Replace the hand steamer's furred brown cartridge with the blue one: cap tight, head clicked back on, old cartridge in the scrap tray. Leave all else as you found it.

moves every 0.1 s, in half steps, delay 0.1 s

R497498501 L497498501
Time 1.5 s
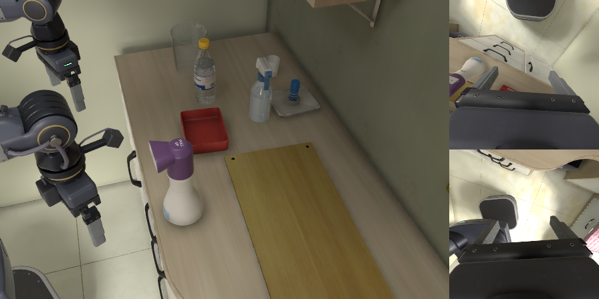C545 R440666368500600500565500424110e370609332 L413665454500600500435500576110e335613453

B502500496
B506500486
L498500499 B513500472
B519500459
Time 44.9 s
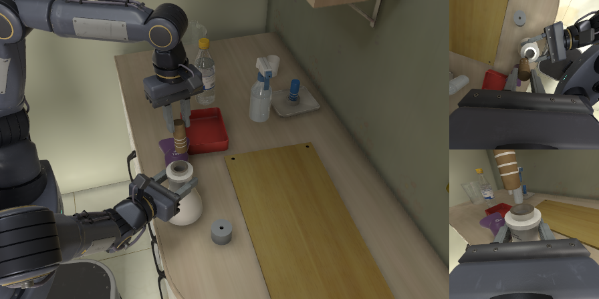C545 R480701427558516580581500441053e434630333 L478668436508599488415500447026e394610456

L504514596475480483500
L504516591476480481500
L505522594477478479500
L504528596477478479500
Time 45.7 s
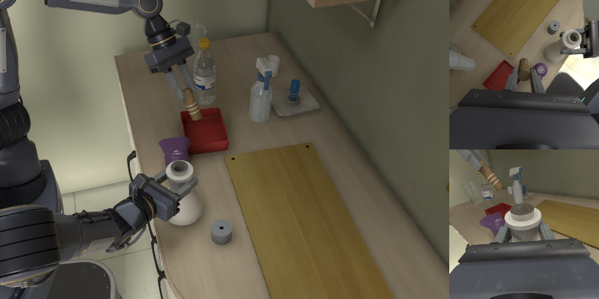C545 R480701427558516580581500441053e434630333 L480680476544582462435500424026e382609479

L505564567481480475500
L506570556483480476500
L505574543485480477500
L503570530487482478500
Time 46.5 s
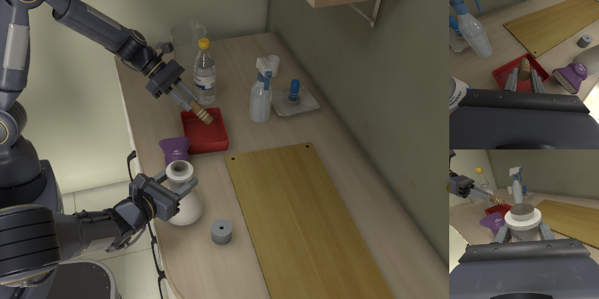C545 R480701427558517580581500441053e434630333 L482705493574557463455500410026e390615489

hold
hold
L500506500
L502518501
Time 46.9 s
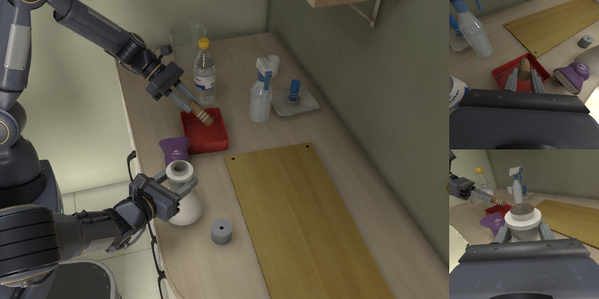C545 R480701427558517580581500441053e434630333 L482705493574556463455500411026e391616490

L502532501
L503542499
L503544499
L502540501
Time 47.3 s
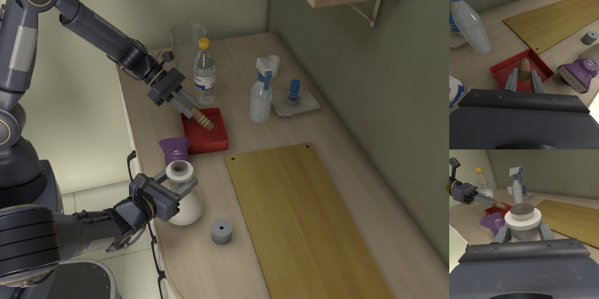C545 R480701427558517579581500441053e434630333 L483713493574556463455500411026e397619492

L500524500
L498512499
L498504499
hold
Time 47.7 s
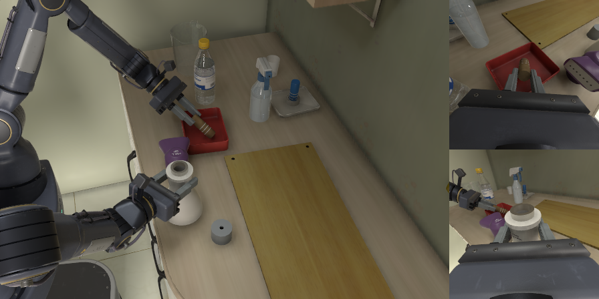C545 R480701427558517579581500441053e434630333 L483718493574556463455500411026e400621493

hold
L497492501
hold
hold
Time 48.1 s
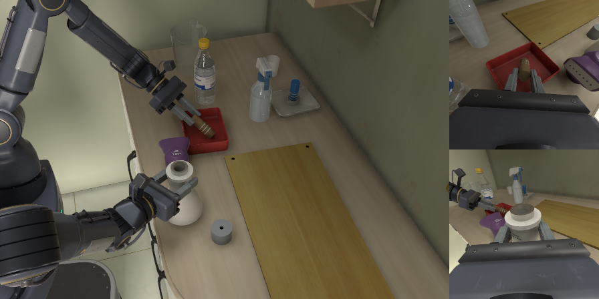C545 R480701427558517579581500441053e434630333 L483717494574556463455500411026e399621493

hold
L501504498500500500530
hold
hold
hold
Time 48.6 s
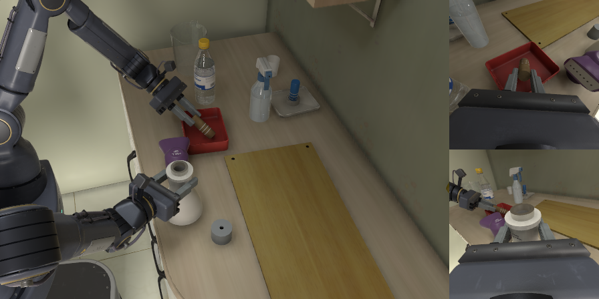C545 R480701427558517579581500441053e434630333 L483718493574556463455500411026e400621493

hold
hold
hold
L498492499
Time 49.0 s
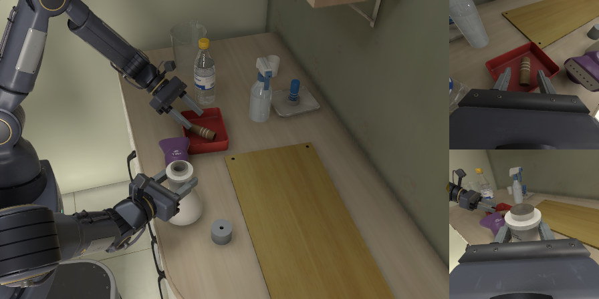C545 R480701427558516579581500441053e434630333 L483718493574556463455500411056e400621493

L501484498
L503460499501500503500
L506434501504502506500
L516416504507506513500
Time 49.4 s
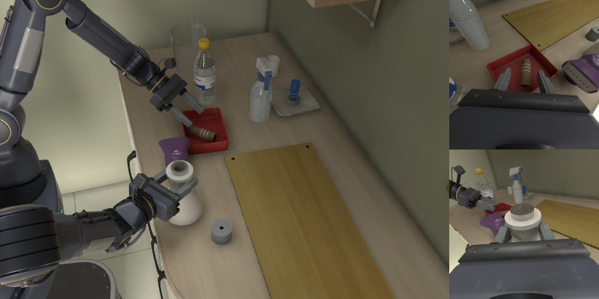C545 R480701427558516579581500441053e434630333 L483712493573558463455500411056e395618490

L532412507512508517500
L548420511511506519500
L561438512511506519500
L557456511510504516500
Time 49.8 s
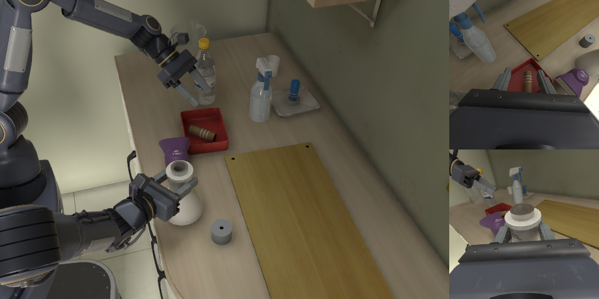C545 R480701427558516579581500441053e434630333 L492695495563569464450500413056e397616484

L539476506506502510500
L521488504502502505500
L508496502
L500498500
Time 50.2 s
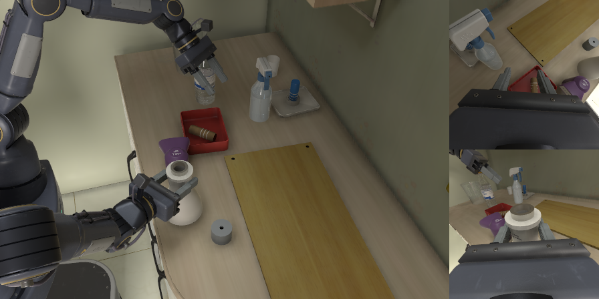C545 R480701427558516580581500441053e434630333 L500690497557575465448500415056e403618482

hold
hold
L497498501
R499502502 L496498503 B500501498
L494498504500498500500 B500502496
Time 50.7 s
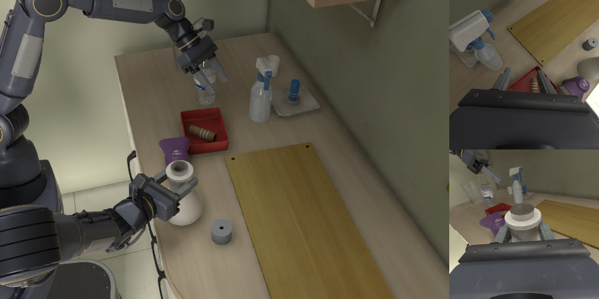C545 R480701427558516580581500441053e434630333 L500690497557574465448500415056e402618482

R498502504499498502500 L491498504 B500503494
R498502504499496502500 L490498506501496498500 B500504493
R497502505 L487500509 B500505491
R497502505497496501500 L485498508500496500500 B500506490
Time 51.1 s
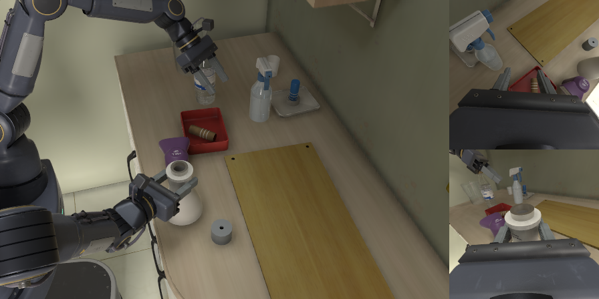C545 R480701427558516580581500441053e432631333 L500690497558574466448500414056e402617483

R496502507497496501500 L485498513500494500500 B501507488
R496502509497494501500 L483498512500494500500 B501508486
R497502510497494501500 L481500515500494500500 B500509485
R497502510499494502500 L478500513500494500500 B500509484
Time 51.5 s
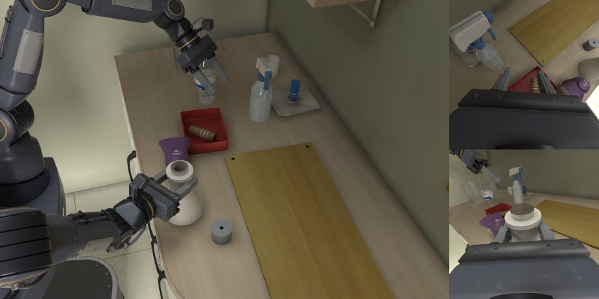C545 R480701427558516580581500441053e430631333 L500690497558574465448500414056e402615485

R496502512499494502500 L476498517500492500500 B500510482
R496502513497492501500 L476498517500492500500 B501511481
R496502513497492501500 L476498517500492500500 B501511480
R495502515499492502500 L475500519500492500500 B501511479
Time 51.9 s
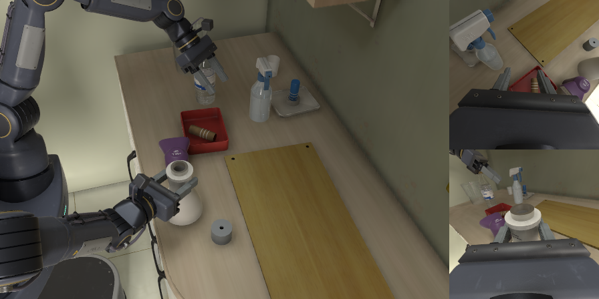C545 R480701427558517580581500441053e426633332 L499690497558574466449500414056e401613488

R495502515500492500500 L473500518500492500500 B500512478
R495502515497492501500 L471498522500492500500 B500513478
R495502515497490501500 L470498521500490500500 B501513476
R494502517499490502500 L471498522500490500500 B501513477
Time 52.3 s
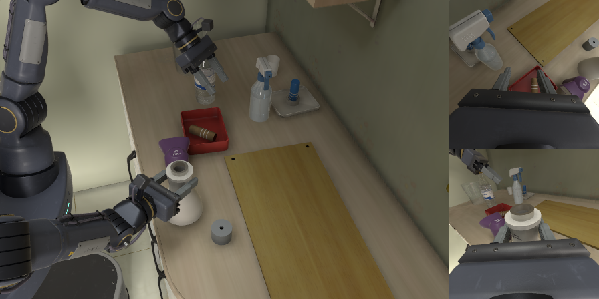C545 R480701427558517579581500441053e422634332 L499690497558574465448500414056e400612491

R495502515499490502500 L471498519500490500500 B501513476
R494502517497492501500 L468500524500490500500 B501514476
R494502517499492502500 L469500522500490500500 B501514475
R494502517499490502500 L471498522500492500500 B500514476
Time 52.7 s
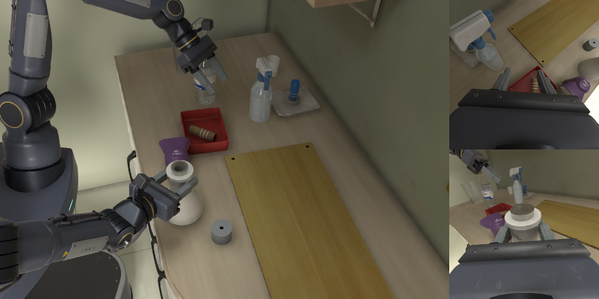C545 R480701427558517579581500441053e417636333 L500690497558574466449500414056e400610496

R494502517500490500500 L470498521500492500500 B500513476
R494502517499490502500 L469498522500490500500 B501513476
R494502517499490502500 L470498521500490500500 B501513476
R494502517497490501500 L471500522500490500500 B501513476
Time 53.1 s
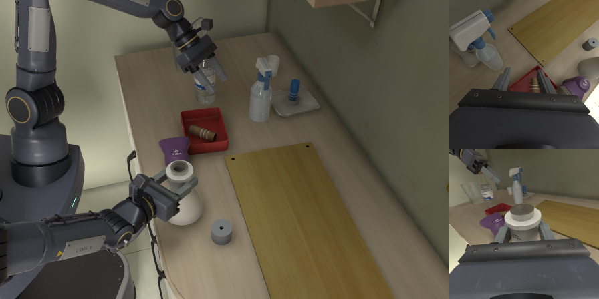C545 R480701427558516580581500441053e413639333 L499690497558574465448500414056e399609501

R495502515497492501500 L471500522501492503500 B500513477
R495502515499492502500 L472498520502492501500 B500513478
R495502515499492502500 L473498518500492500500 B501512479
R495502515499492502500 L476498517500492500500 B501511480
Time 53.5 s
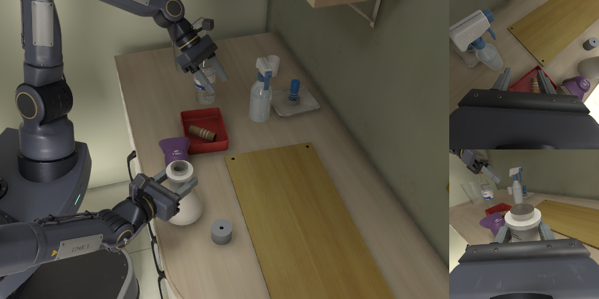C545 R480701427559516579580500441053e409640334 L499690497558574466448500414056e398609507

R496502513499492502500 L479500516500492500500 B501510481
R496502513500494500500 L478500518500492500500 B500510482
R496502512499494502500 L479498516500494500500 B500509484
R496502512497494501500 L479498514500494500500 B500508485
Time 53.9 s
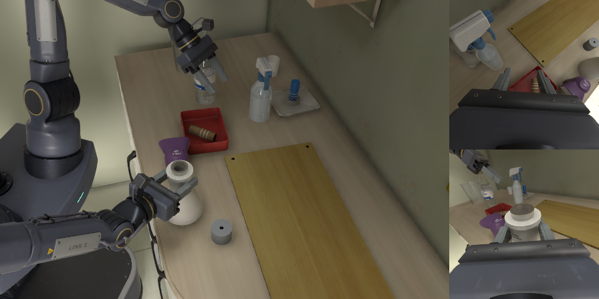C545 R480701427559516579580500441053e405642336 L500690497557574466448500414056e397610513

R496502512499494502500 L483500512500494500500 B501508486
R497502510499494502500 L484498510500494500500 B501507487
R498502508 L486500511 B500506489
R499502506500498500500 L488498510500498500500 B500505491
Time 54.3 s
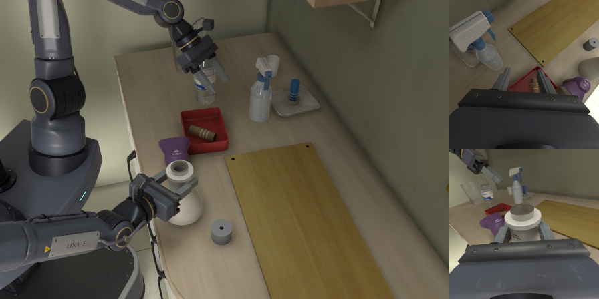C545 R480701427558517580581500441053e403642337 L500690497557574466448500414056e397610517

R497502505499498502500 L490498506500498500500 B500504493
R499502506497498501500 L492500503500498500500 B500503495
L494498504500498500500 B500502496
L496498503
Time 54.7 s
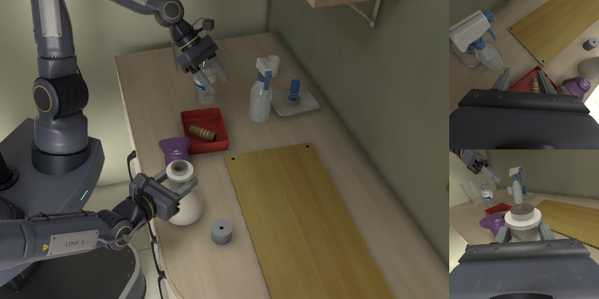C545 R480701427559517579580500440053e402643338 L500690497557574465448500415056e397611518

hold
hold
hold
R497498501500500500500 L500492509
L505482521
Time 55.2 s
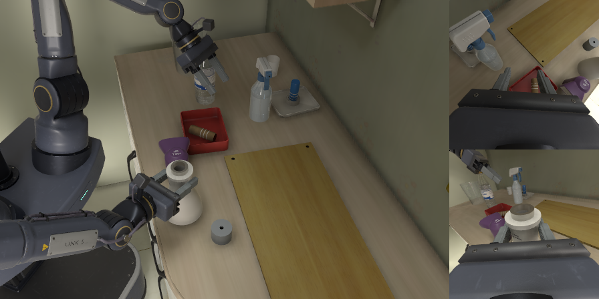C545 R480701427559516579580500440053e402643337 L500690497557574465448500415056e397611518

L511468537501502503500
L518456549501504503500
L523454558501506503500
L524458563503506504500
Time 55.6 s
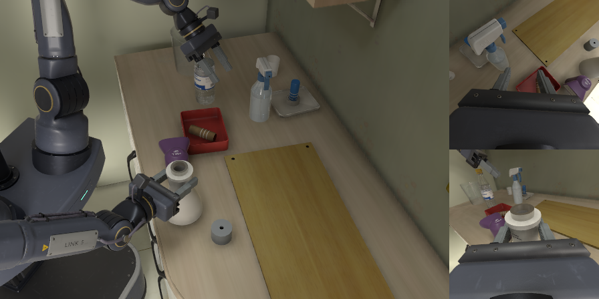C545 R480701427559516579580500440053e402643337 L503683506555575464446500416056e399610517

L531468569504506502500
L537478570504506502500
L542492568503508504500
L545506567
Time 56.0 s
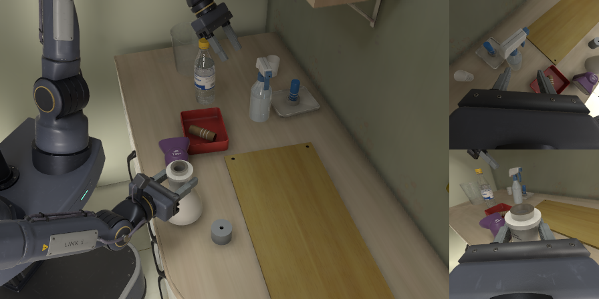C545 R480701427559516579580500440053e402643337 L510677521552578464442500418056e416610508

L548522562502504501500
L550530556502504501500
L555536547
L557542542
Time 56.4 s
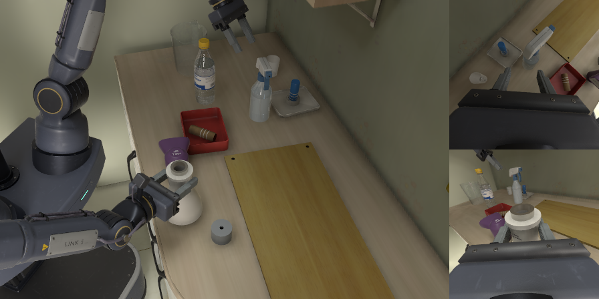C545 R480701427559516579580500440053e402642337 L521682534549579462439500421056e438619506

L562544528
L565542517
L568538502
L571532488
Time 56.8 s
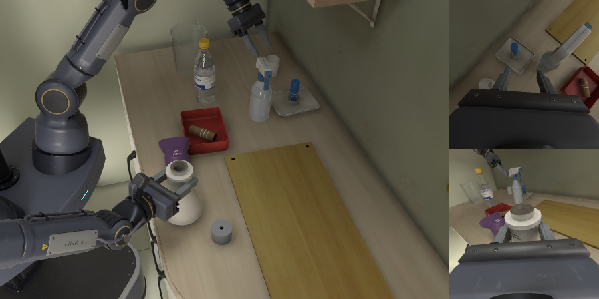C545 R480701427559517579580500440053e402642338 L536692540549579462439500421056e452631510

L572526476501500498500
L570524468
L557522470
L541520476
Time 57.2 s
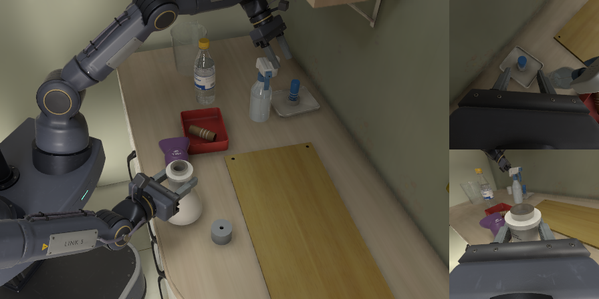C545 R480701427559517579580500440053e402642338 L551698535548579462439500421056e461642510

L525518486
L510512494
hold
hold
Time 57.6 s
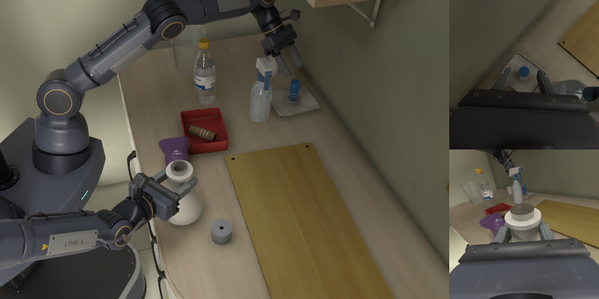C545 R480701427559517579580500440053e402642338 L556702532549579462439500421056e464646510

hold
hold
L496498498
hold
L496496498
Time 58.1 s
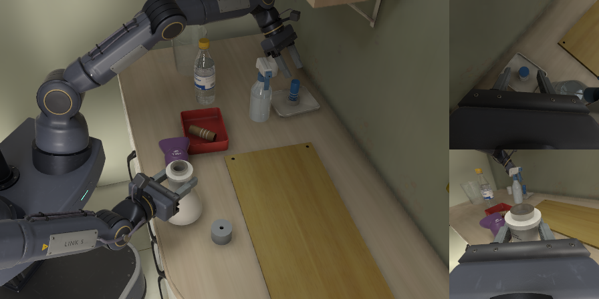C545 R480701427559517579580500440053e402642338 L556702532549579462439500421056e463645510

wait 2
L498498499
L498498499500500500492
L500504496
L504510493
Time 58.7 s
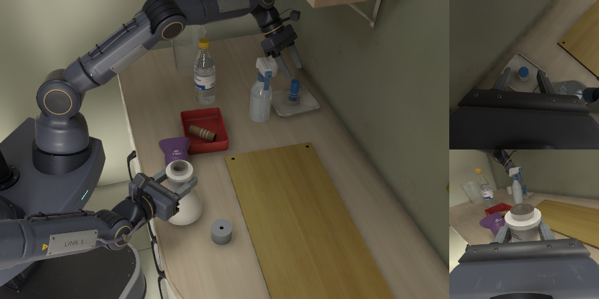C545 R480701427559517579580500440053e402642338 L556703532549579463439500421056e464645509

L508520488
L510526489e515520492
L506530492
L503528495
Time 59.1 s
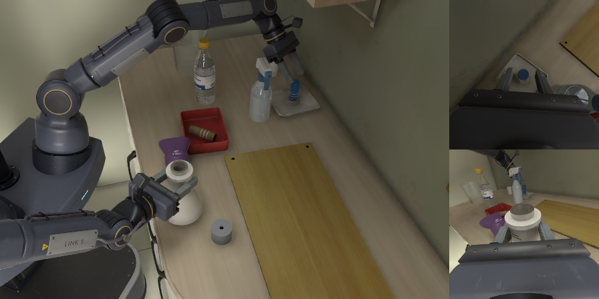C545 R480701427559517579580500440053e402642338 L558708530549579463439500421048e466648508

L499520497
L498512499
L498504499
hold
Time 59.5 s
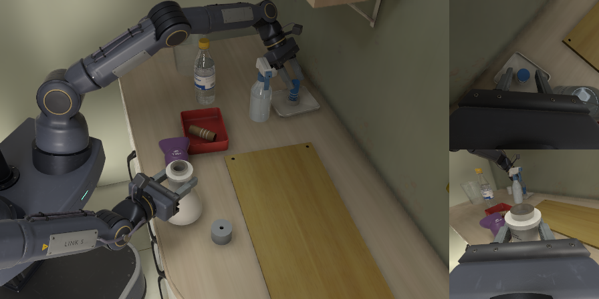C545 R480701427559517579580500440053e402642338 L559712530549579462439500421048e466649508

hold
L497498501500500500460
L497498501500500500460
L498498499500500500460
L498496499500500500462
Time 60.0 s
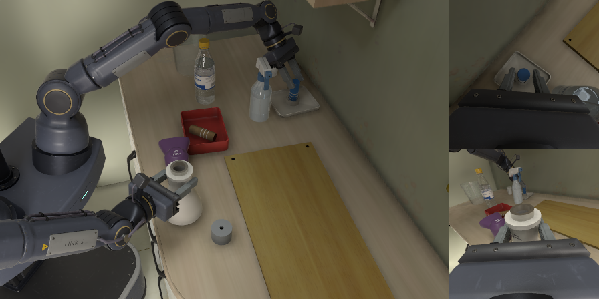C545 R480701427559517579580500440053e402642338 L559712530549579462439500421027e467650508

hold
hold
L498494499
L498486499
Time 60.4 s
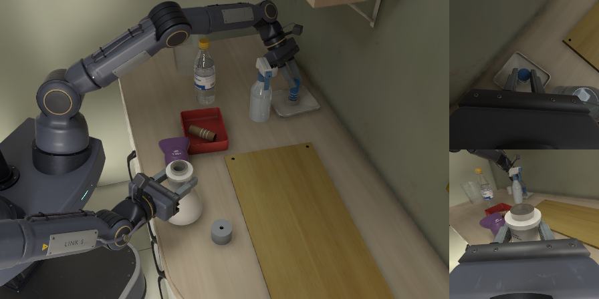C545 R480701427559517579580500440053e402642338 L559712530549579462439500421026e467650508

L496472498
L496458500
L497456501
L498468499
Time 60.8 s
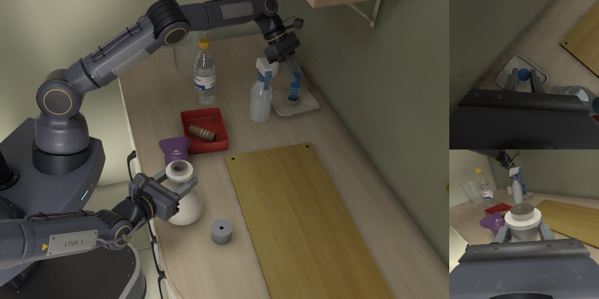C545 R480701427559517579580500440053e402642338 L559704530549579462439500421026e465648508

L498482499
L498490499
hold
hold
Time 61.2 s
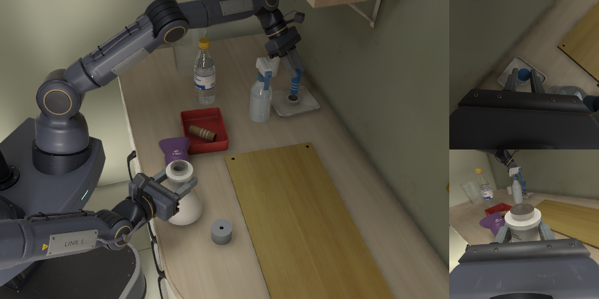C545 R480701427559517579580500440053e402642338 L559702530549579462439500421026e465647509

L498486490500502500500
L498472481500506500500
L500450464500512500500
L498438450500516500500
L493434434500518500500
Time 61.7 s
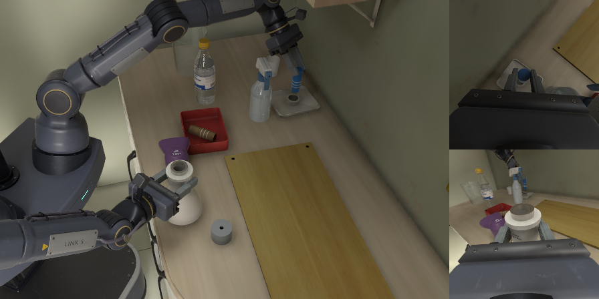C545 R480701427559517579580500440053e402642338 L559695524546579460434500424026e465646507

L487440422500520500500
L479456416500522500500
L471468410500522500500e483462454
L463478408500520500500e475454447
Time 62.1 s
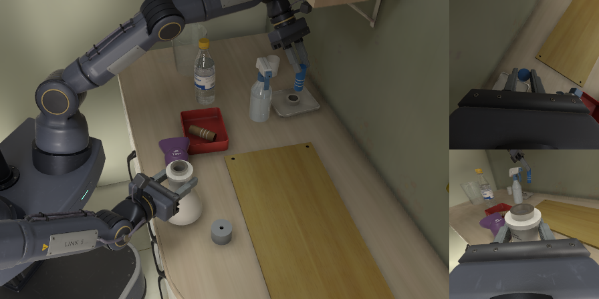C545 R480701427559517579580500440053e402642338 L556684508540579453424500435026e462639500

L456486409500518500500e468452453
L449490414500520500500e463454462
L443490416500520500500e459456466
L439488421500520500500
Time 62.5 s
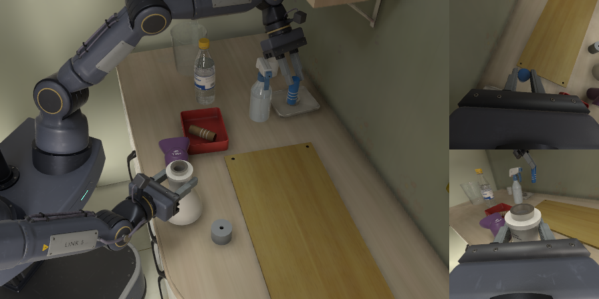C545 R480701427559516579580500440053e402642338 L547682488533579448415500447026e453628491

L433484424500520500500
L429478431500520500500
L426476434499520502500
L424474438499520502500
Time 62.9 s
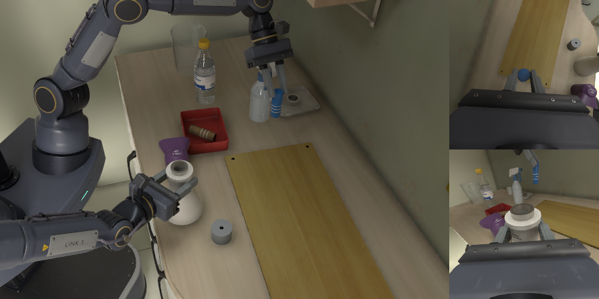C545 R480701427559516579580500440053e402643337 L533678472525579444408501460026e441618488

L422470441500520500500
L423468444500520500500
L423468444500520500500
L424468442499520502500
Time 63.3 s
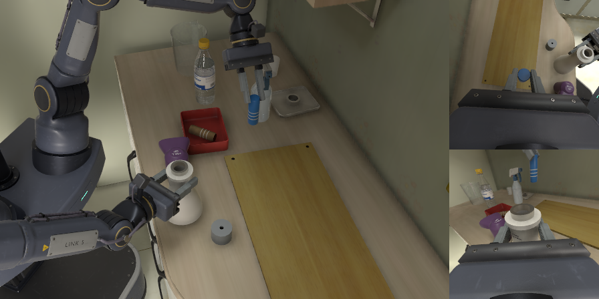C545 R480701427559516579580500440053e402643337 L517672458516579441403500474026e429611490

L423468439499520502500
L422472437500520500500e458484508
L424476438500520500500
L426482437500520500500
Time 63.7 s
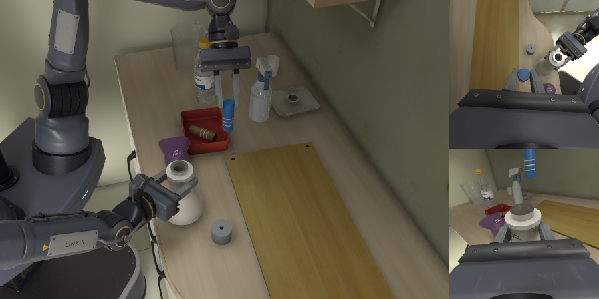C545 R480701427559516579580500440053e402643337 L501666445507579439401500489026e419608493

L424488433500522500500
L426498434500522500500
L428508433500520500500
L440518441499516502500
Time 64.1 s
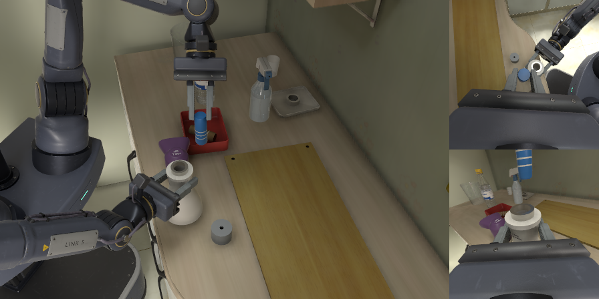C545 R480701427559516579580500440053e402643337 L486665430498579439400500504026e414607495

L453522455499514502500
L471520472
L486514488500504500500
L494506499
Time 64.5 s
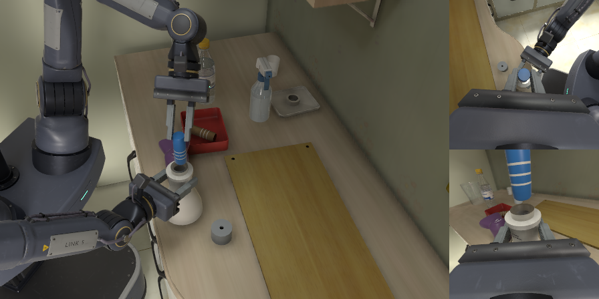C545 R480701427559516579580500440053e402643338 L477670422492579439401500512026e414607493

hold
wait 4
L499500502
hold
hold
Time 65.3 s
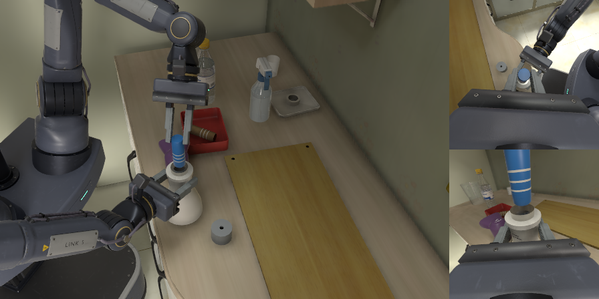C545 R480701427559516579580500440053e402643337 L477670422492579439401499513026e414607493

L497498501
hold
L497500501
L497502501
L497508501
L496514500499500497500
L496520500
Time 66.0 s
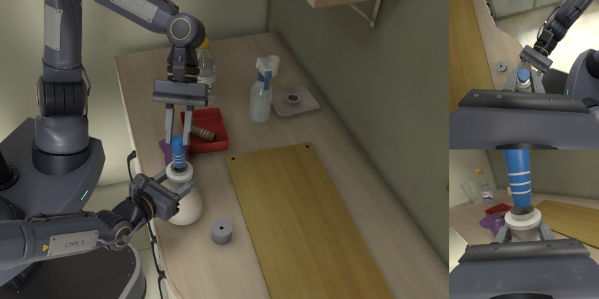C545 R480701427559516579580500440053e402643337 L477672422492579439401500513026e414607493

L496524503
L499530502
L498540499
L498546499
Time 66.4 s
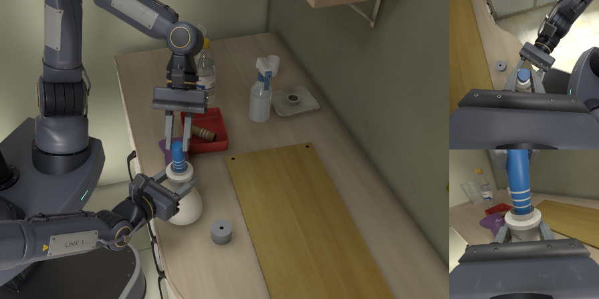C545 R480701427559516579580500440053e402643337 L477678422492579439401500513026e416607492

L497546501
L499538502
L500532500
L498522499
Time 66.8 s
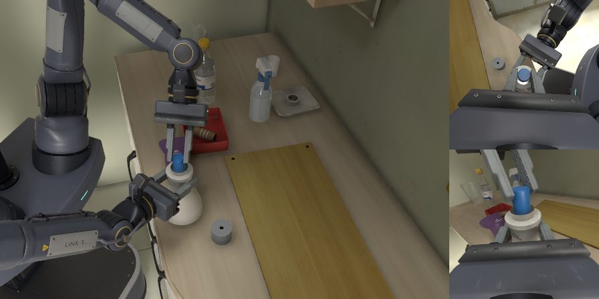C545 R480701427559516579580500440053e402643337 L477687422492579439401500513026e418607490

L498512499
L497510501
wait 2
L498504499
L497500501503500499534
